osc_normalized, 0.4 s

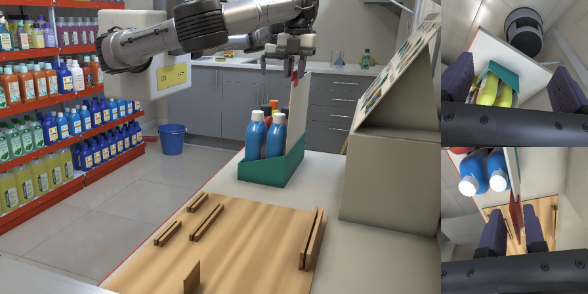R 518 -101 322, -1 1 -100, 100 -3 -1, 24. L 370 320 268, 0 0 -100, 91 42 0, 94. Camera 716 -1134 461, -35 88 -32, 93 37 2

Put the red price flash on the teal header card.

[-0.050, -0.187, 0.215, 0.000, 0.000, 0.000, 0.49, 0.000, 0.000, 0.000, 0.000, 0.000, 0.000, -1.00]
